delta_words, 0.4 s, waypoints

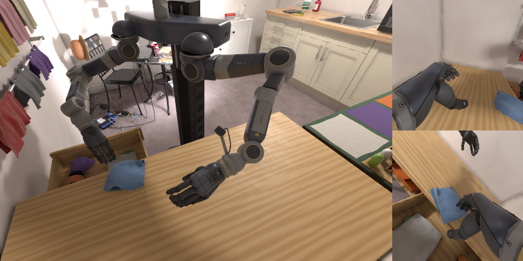R -399 602 523, 12 98 -13, 69 -18 -70, 68, tips 15 6 124, 21 88 125, 4 88 126, -12 89 121, -27 89 109. L -66 498 301, -77 62 12, 43 37 82, 69, tips 15 -5 125, 21 -89 125, 4 -89 126, -13 -90 122, -27 -88 110. Base. Camera 1449, -2 67 74, 100 3 0

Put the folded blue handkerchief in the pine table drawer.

R down 20 tipnear 6 ccw 2 tipright 6 close 7t500505500i500496500m500497499r500497500l500498500 L right 0 open 1t500500500i500500500m500500500r500500500l499497499 B500500500
